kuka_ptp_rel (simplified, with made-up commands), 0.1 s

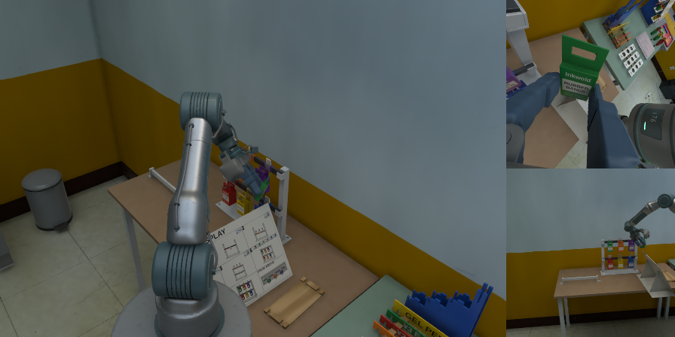R joints -28 49 83 -35 77 -69, 584 131 343, -6 -67 -74, -90 -28 33, 49. Torso joints 349. Base. Camera -479 -482 1240, 72 43 -55, 51 -86 1

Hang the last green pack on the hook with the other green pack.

PTP_REL {A1 -3.19, A2 0.87, A3 0.28, A4 -4.47, A5 -1.54, A6 2.12}
GRIP(44.6)
